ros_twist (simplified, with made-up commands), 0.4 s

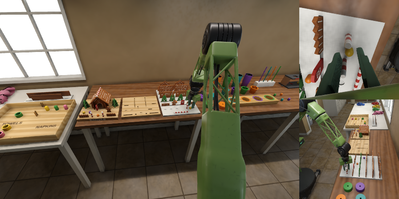R 869 -252 21, 0 0 -100, -91 -41 0, 32. Base. Camera 27 185 757, 80 -9 -60, -11 -99 0

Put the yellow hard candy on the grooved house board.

twist: {linear: {x: -0.001, y: 0.001, z: -0.036}, angular: {x: 0.00, y: 0.00, z: -0.05}}
gripper: {position: 0.032}
cmd_vel: {linear: {x: 0.000, y: 0.000}, angular: {z: 0.000}}
